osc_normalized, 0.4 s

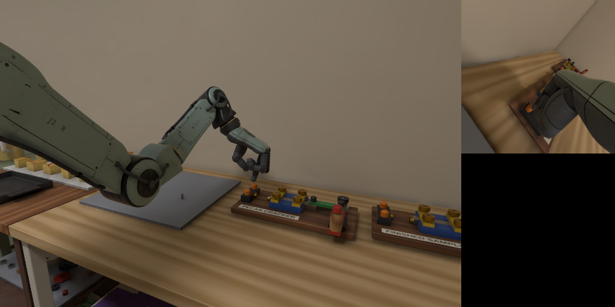R 745 -135 82, 0 0 -100, 34 -94 0, 0, tips 27 53 97, 23 58 149, 8 52 90, -14 48 80. Base. Camera -17 -432 362, 87 43 -24, 44 -90 0

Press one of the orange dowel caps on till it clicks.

[0.002, 0.000, -0.047, 0.000, 0.000, 0.000, 1.00, 0.000, 0.000, 0.000, 0.000, 0.000, 0.000, 0.000, 0.000, 0.000, 0.000, 0.000, 0.000, 0.000, 0.000, 0.000]
